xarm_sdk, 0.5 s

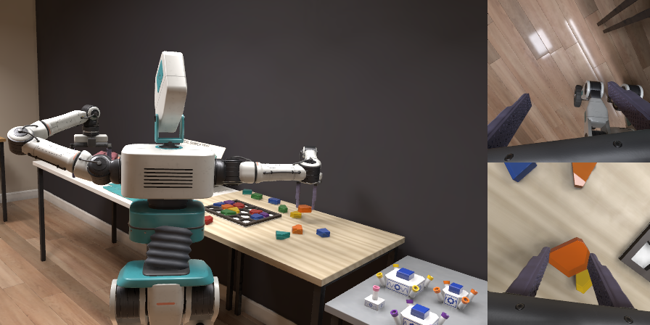R 347 -647 80, 0 0 -100, 46 89 0, 62. L 320 319 227, 0 0 -100, 24 -97 0, 128. Base. Camera -1549 9 656, 97 -18 -19, -17 -98 5
right.set_servo_cartesian([346.7, -646.9, 80.0, -179.8, 0.1, 152.4])
right.set_gripper_position(415)
left.set_servo_cartesian([320.0, 319.5, 227.0, 179.9, -0.2, 14.0])
left.set_gripper_position(850)
base.move(0.0, 0.0, 0.0)

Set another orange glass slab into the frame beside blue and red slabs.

right.set_servo_cartesian([370.7, -501.5, 85.7, -179.9, 0.0, 116.9])
right.set_gripper_position(362)
left.set_servo_cartesian([319.7, 319.8, 227.0, 179.9, -0.2, 14.0])
